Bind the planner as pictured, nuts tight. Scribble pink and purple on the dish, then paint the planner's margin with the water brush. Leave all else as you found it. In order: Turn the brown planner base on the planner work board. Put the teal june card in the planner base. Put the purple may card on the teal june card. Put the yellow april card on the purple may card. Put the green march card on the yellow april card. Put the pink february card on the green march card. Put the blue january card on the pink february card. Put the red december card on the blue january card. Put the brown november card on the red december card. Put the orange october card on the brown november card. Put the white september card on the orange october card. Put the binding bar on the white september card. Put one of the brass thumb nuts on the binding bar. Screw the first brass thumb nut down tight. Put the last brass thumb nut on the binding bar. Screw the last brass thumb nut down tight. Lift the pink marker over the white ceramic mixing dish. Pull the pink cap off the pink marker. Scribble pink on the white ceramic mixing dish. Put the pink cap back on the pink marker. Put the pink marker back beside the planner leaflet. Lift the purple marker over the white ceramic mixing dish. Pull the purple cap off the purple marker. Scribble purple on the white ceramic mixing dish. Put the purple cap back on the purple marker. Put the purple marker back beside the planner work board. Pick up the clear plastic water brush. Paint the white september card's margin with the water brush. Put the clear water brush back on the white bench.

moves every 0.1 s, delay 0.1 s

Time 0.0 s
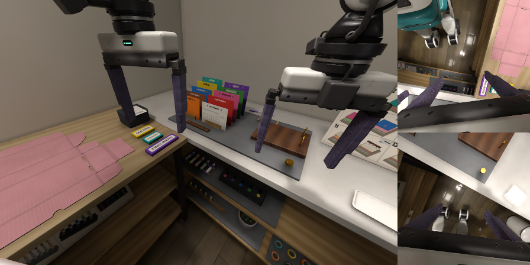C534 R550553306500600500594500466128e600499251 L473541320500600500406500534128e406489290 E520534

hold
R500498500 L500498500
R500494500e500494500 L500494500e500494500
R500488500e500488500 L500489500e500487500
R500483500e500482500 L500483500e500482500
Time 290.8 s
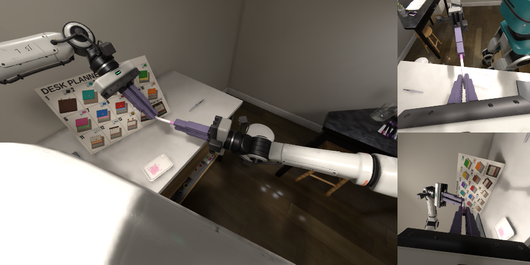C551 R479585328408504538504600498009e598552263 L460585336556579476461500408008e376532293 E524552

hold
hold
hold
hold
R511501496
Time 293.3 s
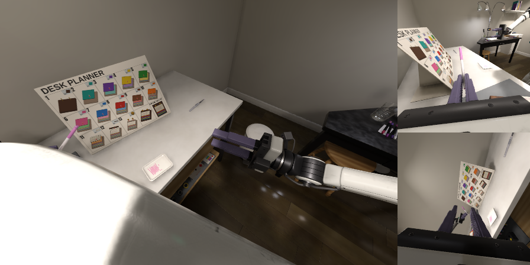C551 R510585314408500540500600500040e617544244 L372602312580534549556488418008e368548232 E524552

L441507511486474508500
L453511526484477512500
L470515541484481515500
L486518552486486516500
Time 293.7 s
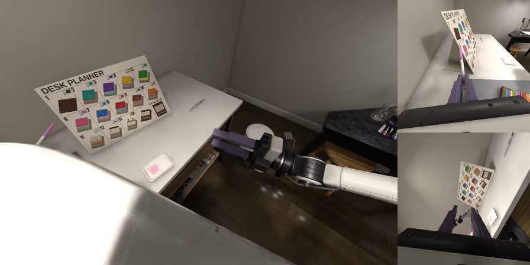C551 R510585314408500540500600500040e618544244 L346607318550557565585483450008e367537233 E524552

L499521557488491517500
L506522559490495515500
L509522558493497512500
L508521552496498509500
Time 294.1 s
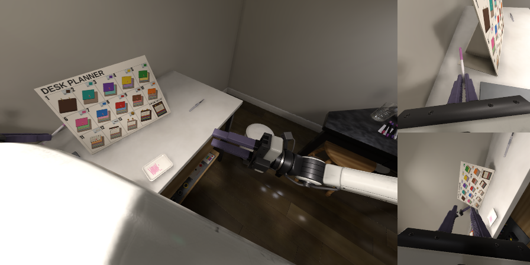C551 R510585314408500540500600500040e617544244 L344615338529575559593494463008e365530245 E524552

L504519544
L501516538
L500514535
L500510526
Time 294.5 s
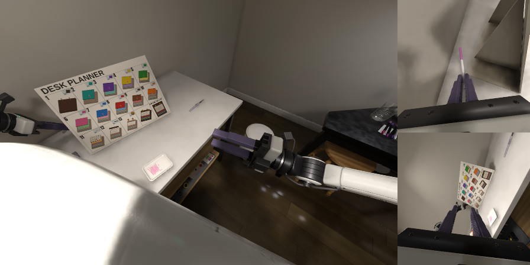C551 R510585314408500540500600500040e618544244 L345624360522579557594499465008e366535268 E524552

L500504513500500501500
hold
hold
hold
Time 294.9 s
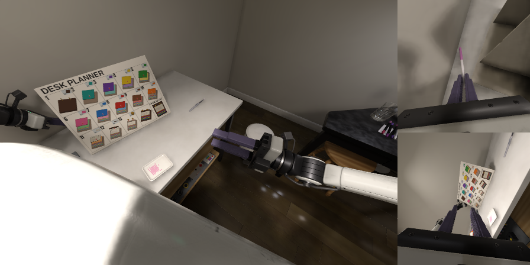C551 R510585314408500540500600500040e617544244 L345625365521580557594500465008e367535272 E524552

hold
L506504509
L511507517
L513508521
